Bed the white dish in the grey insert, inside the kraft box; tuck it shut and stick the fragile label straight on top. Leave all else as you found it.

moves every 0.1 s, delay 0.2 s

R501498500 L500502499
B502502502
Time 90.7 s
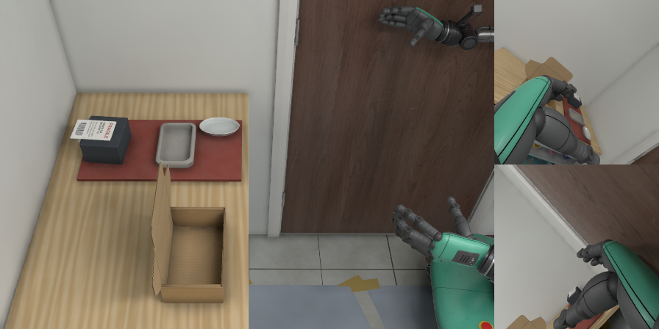C548 R605719573421494439444468576096t515488623i521606624m504606625r487607622l472604602e740726574 L591715415467502595594515532096t515512623i521394624m504394625r487393622l472396602e701727412

R502503501 B506503507
B513504515
B521504522
B528505528
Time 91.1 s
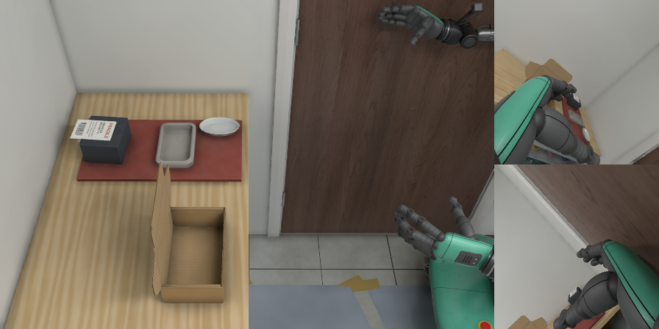C548 R604718571421494438443468576096t515488623i521606624m504606625r487607622l472604602e739726574 L591715414467503594593515532096t515512623i521394624m504394625r487393622l472396602e700727412

B533506533
B537508538
B541509542
B543509544
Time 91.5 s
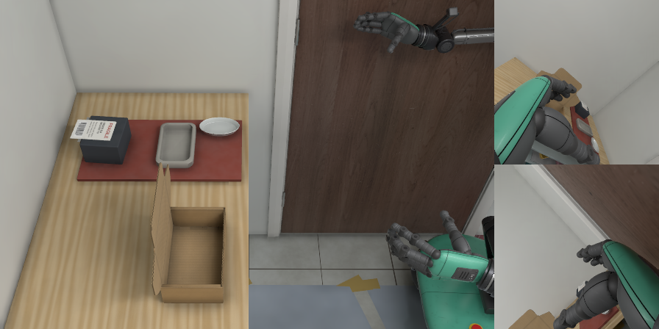C548 R585719561427495432437469571096t515488623i521606624m504606625r487607622l472604602e722726575 L585716403459503591591514540096t515512623i521394624m504394625r487393622l472396602e696727410

B544509546
L495502505 B545508546
B545506545
L496501504 B543504542
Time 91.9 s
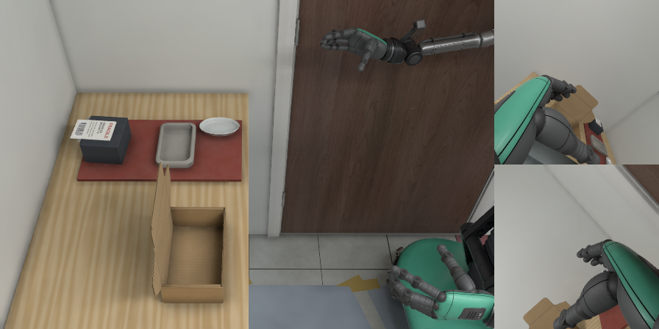C548 R564718542435495425430468563096t515488623i521606624m504606625r487607622l472604602e693725574 L581716385450503586586514550096t515512623i521394624m504394625r487393622l472396602e689728406

B539504539
L505499498500500501500 B534505536
L511497499 B528505531
B522504526
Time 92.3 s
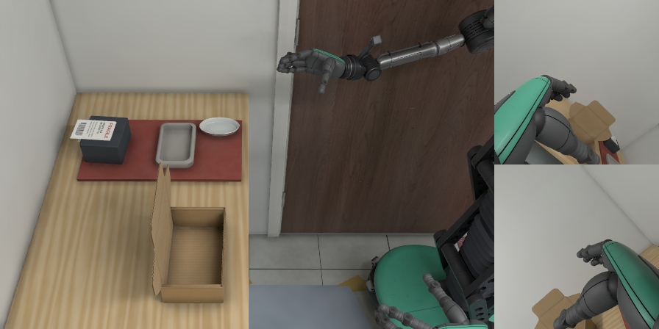C548 R534721519445495417421469553096t515488623i521606624m504606625r487607622l472604602e666724569 L572717366439504579579513560096t515512623i521394624m504394625r487393622l472396602e682728402

B516502519
B509500512
hold
hold
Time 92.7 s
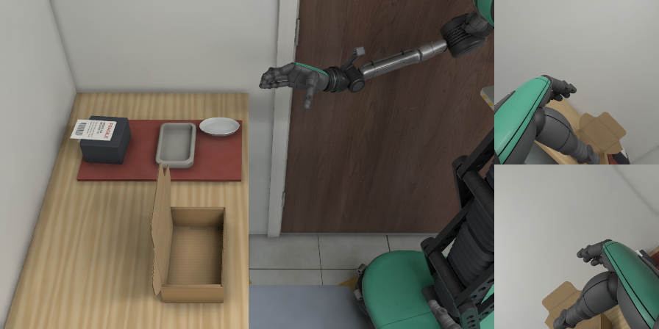C548 R525720506451495413418469548096t515488623i521606624m504606625r487607622l472604602e652723566 L573717355434504575574513566096t515512623i521394624m504394625r487393622l472396602e681729401

hold
hold
hold
hold
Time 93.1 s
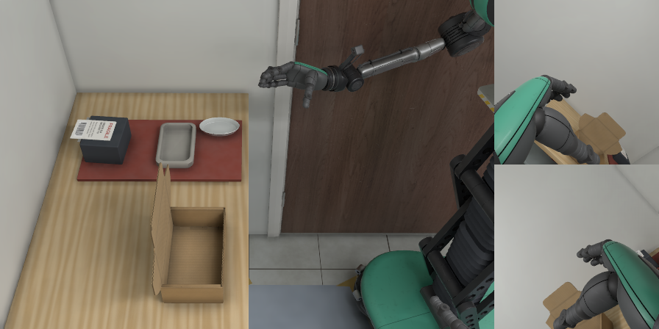C548 R526719506451495413418469548096t515488623i521606624m504606625r487607622l472604602e651723567 L574716356433504574574514566096t515512623i521394624m504394625r487393622l472396602e682729402

hold
hold
hold
hold
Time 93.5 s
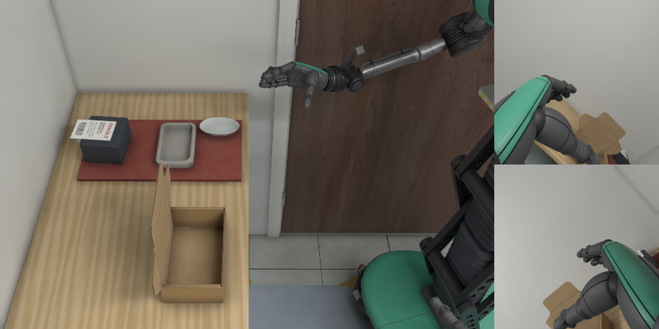C548 R526719506451495413418469548096t515488623i521606624m504606625r487607622l472604602e651723566 L574716356433504574574514566096t515512623i521394624m504394625r487393622l472396602e682729402

R494507503503503495500t500501500i500499500m500499500r500499500l500499500 L496504499498498497500t500499500i500501500m500501500r500501500l500501500
R483516507507507488500t500506501i500494501m500493500r500493500l500495503 L487509497497495493500t500494501i500506501m500507500r500507500l500505503
R473528512511511481500t500511501i500489501m500488500r500488500l500492504 L478515495495492489500t500489501i500511501m500512500r500512500l500508504
R470537517516514477500t500515501i500486501m500488500r500488500 L472520493493490486500t500485501i500514501m500512500r500512500
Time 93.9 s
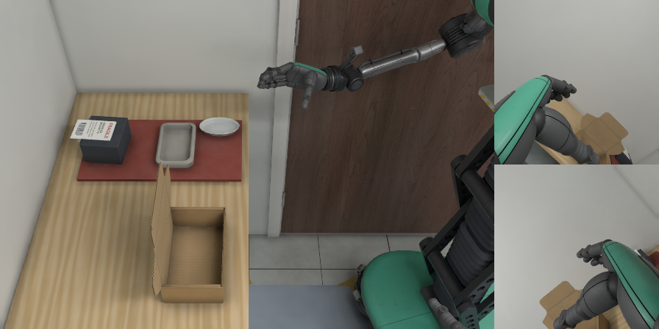C548 R523721507449499414418471549096t515489623i521604625m504606625r487606622l472603603e651723566 L573717355432507573573513567096t515511623i521396625m504394625r488394622l472397603e682729401

R473541520519514475500t500513500i500488500m500488500r500488500l501493503 L471522492491490485500t500487500i500512500m500512500r500512500l501507503
R479540522522513475500t500512500i500489500m500488500r500488500l501494503 L474522492489490484500t500495500i500502500m500502500r500506500l500506502
R486536523525510476500t500513500i500489500m500488500r500488500l500490503e465504475 L477521492488491484500t500491500i500504500m500504500r500507500l500508503
R491533524527508478500t500513500i500488500m500488500r500488500l500486502e462499486 L479519493487492485500t500496500i500502500r500502500l500507502
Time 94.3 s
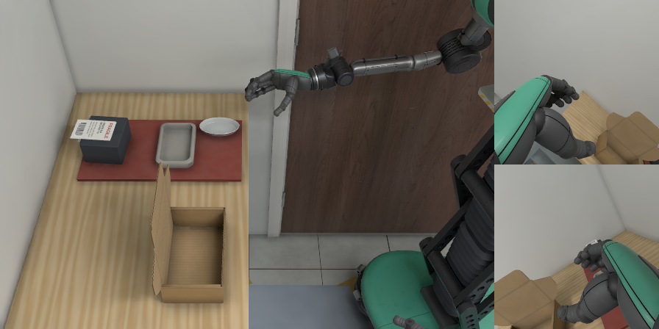C548 R511737514440535428421485559070t515505624i521589626m504590625r488590622l472595607e648728555 L561726352427527563566507575070t515495624i521411626m504409625r488409622l472405607e680728397

R494526524530504481500t500511500i500488500m500488500r500488500l500489500 L481517494486494486500i500504500m500505500r500504500
R496519522531499484500t500501500i500499500m500499500r500494500l500492499 L482515496484496486500i500503500m500505500
R495510518532493488500t501511498i500494499m500497499r500495500l500494499 L483512497483498487500t500490500i500505500m500503500
R493504512532488491500t500501500i500497500m500496500l500499500 L483509500482501489500t499500500i500501500
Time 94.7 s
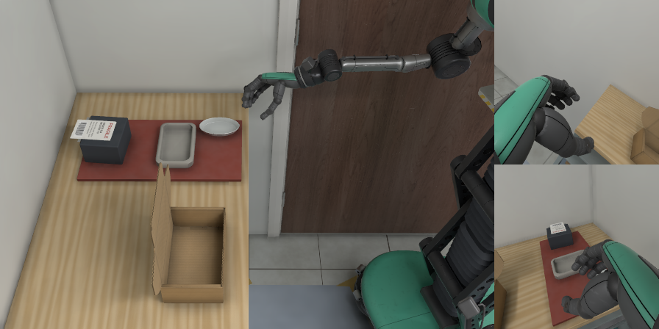C548 R508750524450574455422484560041t515519624i521574626m504575625r488575622l473579610e640729551 L552734348430553548560508579063t515491624i521413626m504413625r488414622l472413609e675726393

R490497505530483494500t500503500m500495500l500497500 L482506503482504490500t500502500i500501500m500501500
R488492499528480497500t500500501i500499500m500500501 L481503506482506492500i500499500
R486489494525476499500t501513497i500493498m500498499 L480500508482508493500
R485488489523474501500t499500500i500499500m500499500 L479498511483511495500t500501500
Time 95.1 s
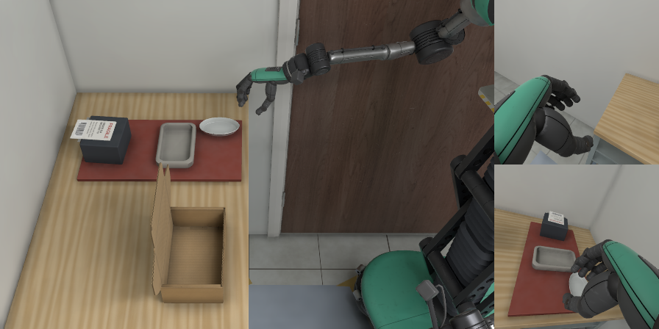C548 R505751529464591481412474540035t515522624i521572625m504572625r488572622l473576609e629723559 L545738347439571536563516576058t515488624i521416626m504415625r488415622l472414609e669723389

R484486485521472502500i500501501 L477496514484513496500
R485486481520471503500t499493501i500504501 L477495517485513497500
R487485479518470503500 L477494519485514498500
R489486477516469503500 L477493520486515498500
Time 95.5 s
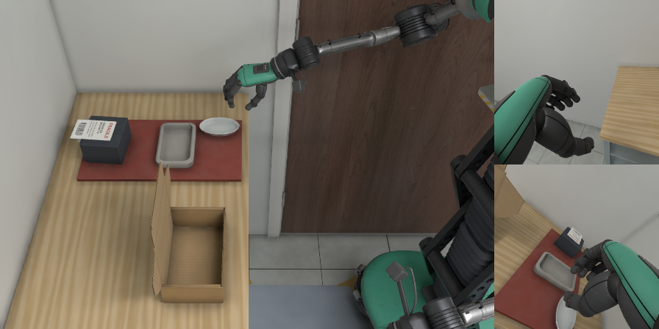C548 R497746524467594503406468491032t515524624i521570626m504572625r488572622l473574609e618714565 L535738351451584524577528558060t515491624i521416626m504415625r488415622l472414609e661718386

R491486475514469504500 L477492522487516499500
R493486474513468504500 L477492523488517499500
R496487474513468504500 L478493524488517500500
R499487474512467503500 L479492524488517500500
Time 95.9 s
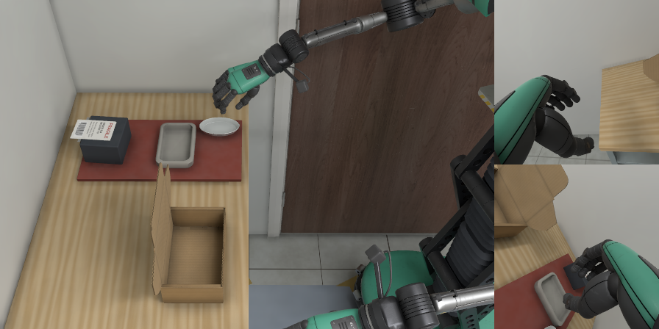C548 R492740515461591510421472446034t515522624i521571625m504572625r488572622l473574609e609704568 L525736359458589517587535534060t515491624i521416626m504415625r488415622l472414609e653713383

R502489474511467503500 L480493526489517500500
R504489475510466503500 L480490527489518501500
R507490477509466503500 L481487529490519502500
R508490480509467503500 L482484528490519502500
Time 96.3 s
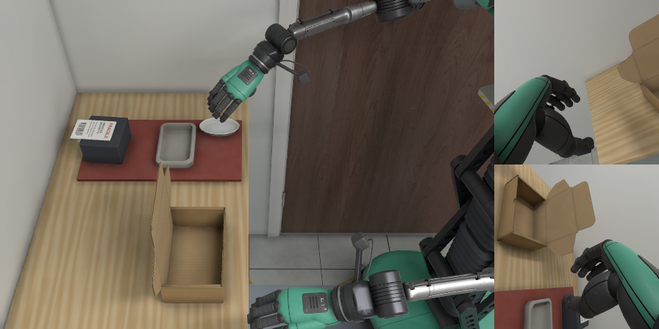C548 R490735504453588507455483412034t515522624i521571625m504572625r488572622l473574609e600696567 L515733368462592512592538505060t515491624i521416626m504415625r488415622l472414609e643706384

R509492486507472503500 L486483526491516503500
R508495490505479502500 L491482522493512504500
R507498496503489501500 L497483515496507504500
hold
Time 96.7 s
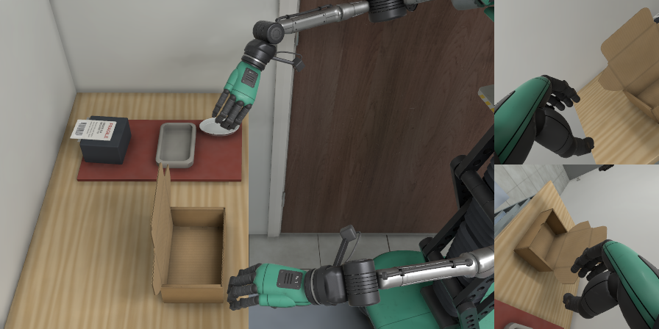C548 R492732496450586496496494400034t515522624i521571625m504572625r488572622l473574609e595693561 L507731376464593510590537479060t515491624i521416626m504415625r488415622l472414609e633698387

R503500502500500500500 L503483508
hold
hold
hold
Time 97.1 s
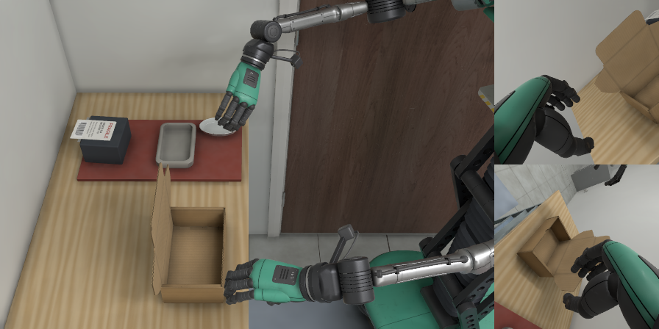C548 R493732495450586495503496400034t515522624i521571625m504572625r488572622l473574609e594692559 L507731378464593510590537476060t515491624i521416626m504415625r488415622l472414609e630696388

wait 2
Re488499479 Le481482510
R503499502e488500479 Le481484509
Re488502480 Le481486508
Re487502480 Le482487506
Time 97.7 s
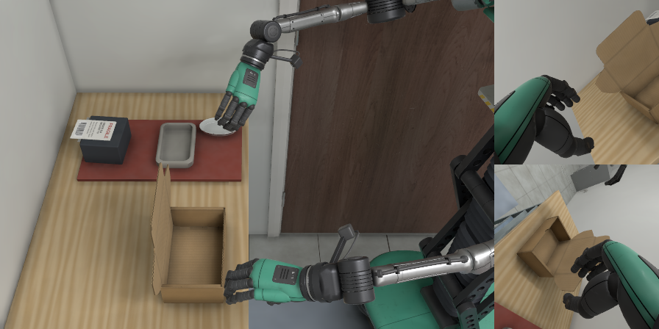C548 R493732495450586495503495400034t515522624i521571625m504572625r488572622l473574609e594692559 L506731378464593510590537476060t515491624i521416626m504415625r488415622l472414609e630697388

Re487503480 L502484506e481488506
Re487503481 L502485506e481489506
Re487504481 L503486507499501503500e482490506
Re487505481 L503486507e482491506
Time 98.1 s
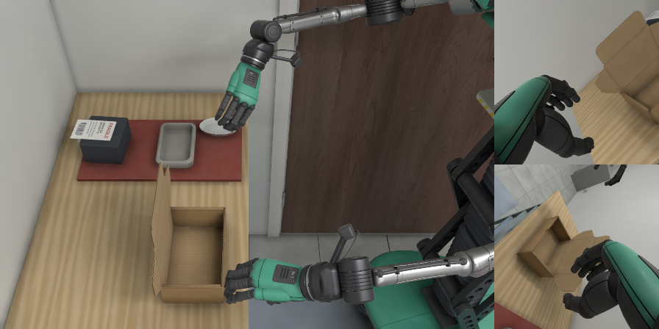C548 R493732495450586495503495400034t515522624i521571625m504572625r488572622l473574609e593694560 L506731378464593510590537476060t515491624i521416626m504415625r488415622l472414609e630699388

R502499502e486506481 Le481492506
Re486507481 L502487506e481494506
Re486508481 L503489505e482495505
Re486508482 L503490505500501502500e482496505
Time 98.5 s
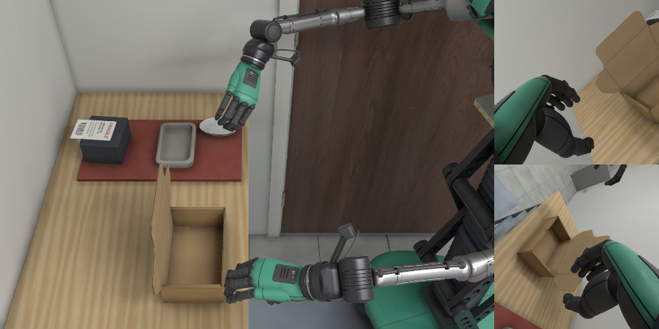C548 R493731495450586495502495400034t515522624i521571625m504572625r488572622l473574609e593698560 L506731378464593510590537475060t515491624i521416626m504415625r488415622l472414609e630703387

Re486509482 L503490505e482496504
R502499502e485510482 L503491505e482498504
Re485510482 L503491504499500502500e482499505
Re485511482 L503493504e481500505
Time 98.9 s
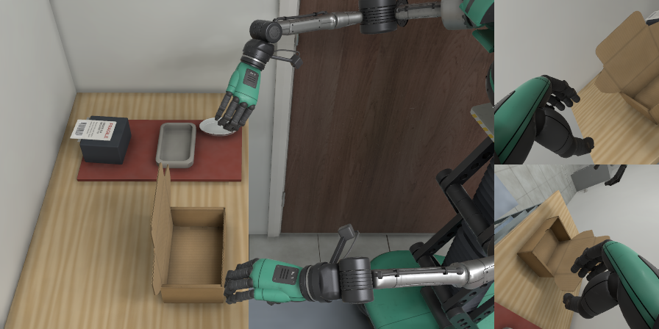C548 R493732495450586495502496400034t515522624i521571625m504572625r488572622l473574609e591702561 L507731378464593510590537475060t515491624i521416626m504415625r488415622l472414609e630709385

Re485512482 L503494504e481500504
Re484512482 L504495503500500501500e481501504
Re484512482 L504496502e481501504
Re484512482 L503497502e481501504
